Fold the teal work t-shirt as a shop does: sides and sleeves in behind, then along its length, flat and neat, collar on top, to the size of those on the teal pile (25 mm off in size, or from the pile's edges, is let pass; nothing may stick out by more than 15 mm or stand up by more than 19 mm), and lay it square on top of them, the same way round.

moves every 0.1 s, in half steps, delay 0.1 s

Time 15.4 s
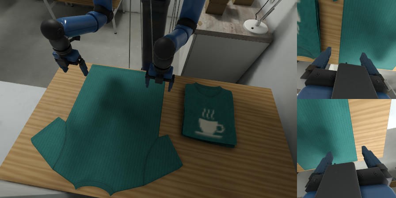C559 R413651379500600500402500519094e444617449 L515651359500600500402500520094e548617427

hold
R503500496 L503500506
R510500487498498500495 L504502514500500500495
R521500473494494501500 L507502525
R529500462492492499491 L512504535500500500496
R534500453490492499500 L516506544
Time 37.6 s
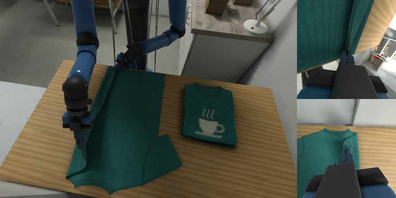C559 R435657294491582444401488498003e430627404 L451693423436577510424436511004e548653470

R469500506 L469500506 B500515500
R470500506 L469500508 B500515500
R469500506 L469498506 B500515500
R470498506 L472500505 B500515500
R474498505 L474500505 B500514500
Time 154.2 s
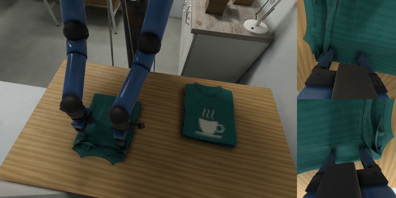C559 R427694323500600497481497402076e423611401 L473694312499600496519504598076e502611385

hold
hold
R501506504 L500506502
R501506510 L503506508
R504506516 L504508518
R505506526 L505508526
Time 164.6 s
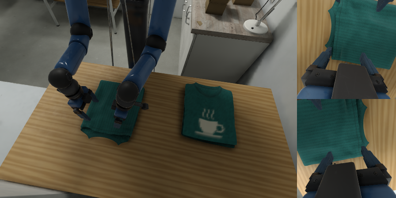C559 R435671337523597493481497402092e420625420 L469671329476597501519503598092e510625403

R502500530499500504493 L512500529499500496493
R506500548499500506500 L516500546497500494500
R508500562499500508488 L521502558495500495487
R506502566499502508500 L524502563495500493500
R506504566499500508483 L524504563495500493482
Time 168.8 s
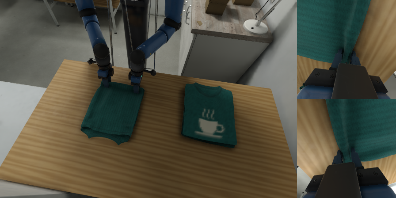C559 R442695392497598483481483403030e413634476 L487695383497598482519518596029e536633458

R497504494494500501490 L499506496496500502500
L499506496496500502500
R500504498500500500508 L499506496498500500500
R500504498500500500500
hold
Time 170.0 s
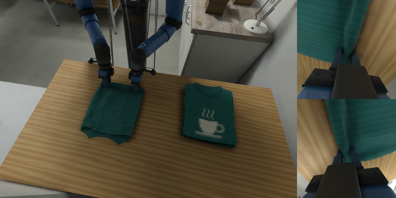C559 R442695391496597477481477405029e412634478 L487695383496597477519523595025e537633459

R497504488 L499504492
R499502492500500502490 L499504492500500500491
R499502492 L499504492
R497502492500500500500 L501508494
hold
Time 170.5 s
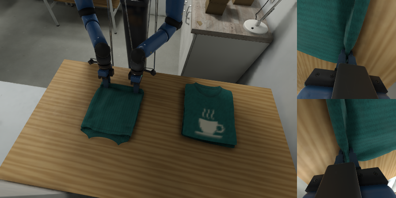C559 R441695390495597475482474405020e412634477 L486694381495596474519526595011e537633459

R499502496
hold
R500504498500500500494 L502510498500500500497
L502510498500500500497
R498506498 L502510498502500500497
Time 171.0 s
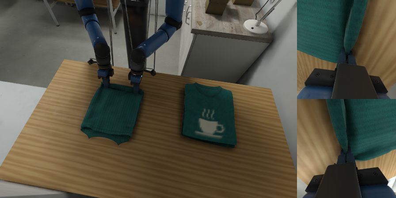C559 R441694389495596474482473405008e412634477 L486694380495596474519527594010e537633459

L502510498502500500497
L502510500502500500497
L502510500502500498495
hold
hold
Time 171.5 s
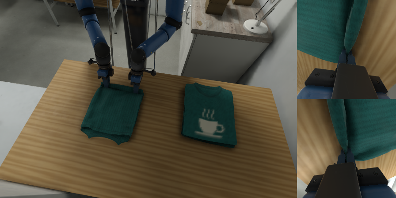C559 R441694389495596474482473405008e412634478 L486694380494596473519527594008e537633459

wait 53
R498502498 L502506500
R498496498 L502500500
R499490496 L502494498
R500484498 L502486498
R500476498 L500478498
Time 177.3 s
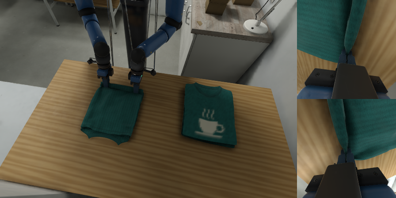C559 R441693389495596474482474405008e412634477 L486693380495596474519526595008e537633459

R499472496 L500472498
R499470496 L499470496
R499470494 L499468494498500500500
R497470494498500500500 L499470494
R497470492 L499470494498500500500
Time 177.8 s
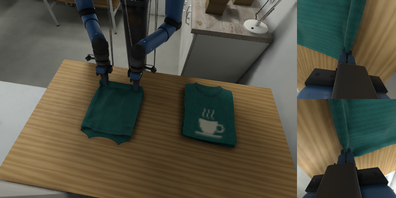C559 R441686388495597474482474405007e413634477 L486686379495596474519526595007e537633458

R499470492 L499470492
R499470492498500502500 L499470492498500500500
R499470492 L497470492
R499472492498500500500 L497472492498500500500
R497476492 L499474492
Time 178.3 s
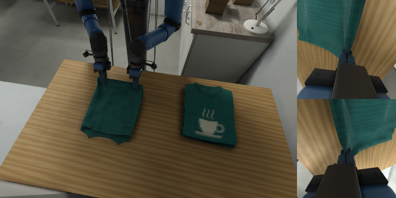C559 R441677386494596473482472406007e414634475 L486677377495596473519528594007e535633457

R497478494498500500500 L499478492498500500500
R499484494 L499484494
R499488496 L499490496498500500500
L500494498
hold
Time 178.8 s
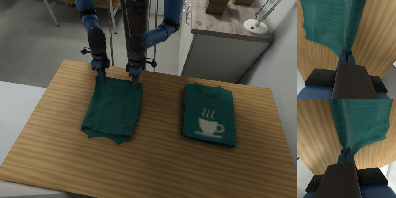C559 R440672384495596472482471406007e415634473 L485672375495596471519529594007e534634455

hold
hold
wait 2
R500494500 L500496502
R500482500e500484500 L500484502e502484502
R500468500e500466502 L500468500e500466502
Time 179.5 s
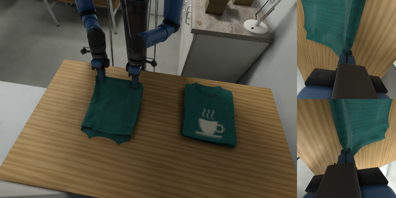C559 R440671384495596472482471406007e415634473 L485671375494596471519529594007e534634455

R500456500e500456500 L500454500e500456500
R500448502e500458500 L500446500e500458498
R500448500e500460498 L500448500e500460500
R500456500e500460500 L500456500e500460500
R500462500e498460502 L500462500e500460502
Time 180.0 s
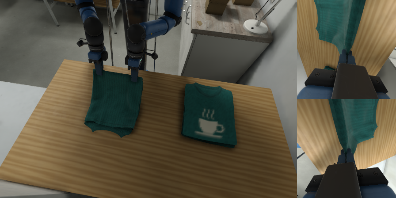C559 R440658384494596472482471406007e415624472 L485658375494596471519529594007e534623455

R500460500e498460502 L500460500e500460502
R500458500e500460500 L500458500e500460502
R500460500e500460502 L500460500e500460502
R500462500e498460502 L500462500e502460502
R500466500e498460502 L500466500e502460504
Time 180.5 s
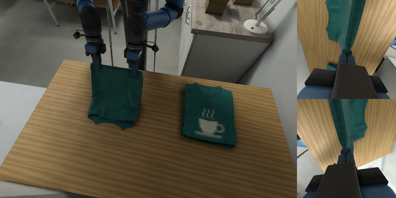C559 R440647384495596472482471406007e415613472 L485647375494596471519529594007e534612455

R500476500e499462504 L500476500e502462504
R500488502e499478504 L500488500e502478504
hold
hold
hold
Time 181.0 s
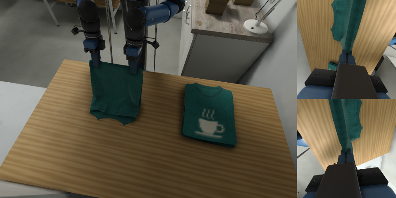C559 R440643384494596472482471406007e415606473 L485643375494596471519529594007e534605455

hold
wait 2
R500496498498500500500 L500496500498500500500
R499492494 L499492496
R499488492498500500500 L499486492498500500500
R497484490496500501500 L499482490496500501500
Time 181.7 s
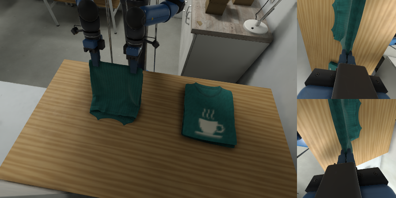C559 R440642383495595471482470406007e415606473 L485642375494595471519530594007e534605455

R497478488496500501500 L497478488496500501500
R497474488494502501500 L497476488494500503500
R496472486494502503500 L496472484494498503500
R498470484494500503500 L498468484494498501500
R498466482494500501500 L498466482494500501500
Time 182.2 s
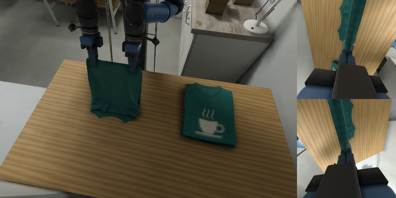C559 R439636380493594467482466408007e416606471 L484636371493594467518534592007e532605453

R496466482494500501500 L496466482492500501500
R496466482492500501500 L496466482492500501500
R496466484492500501500 L496466484494500501500
R496466484494500503500 L496466486494500501500
R496466484494500503500 L498464484492500501500
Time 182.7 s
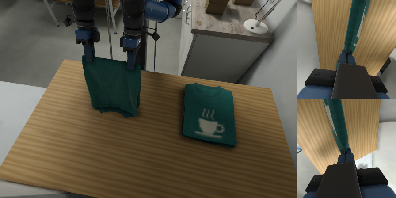C559 R438627375493592461482460410007e417606467 L483627366492592461517539590007e529606449

R496464484492500501500 L498464484492500501500
R496466486492500501500 L498464486492500503500
R498464486492500501500 L496464486492500503500
R498464486492500501500 L496466486492500501500
R496464486492500503500 L498464486492500501500
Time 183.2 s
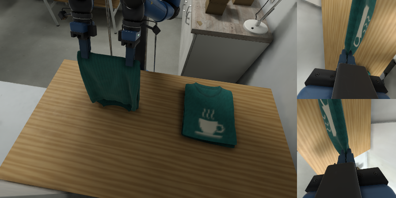C559 R437617371492589455483454413007e419606462 L483617362491589455517546587007e527606445

R496464486492500503500 L498464486490500501500
R498464488492500501500 L498464488490498501500
R498466488492500501500 L497464488492500501500
R497468490492500503500 L497468490492500501500
R497472492492500503500 L499472490
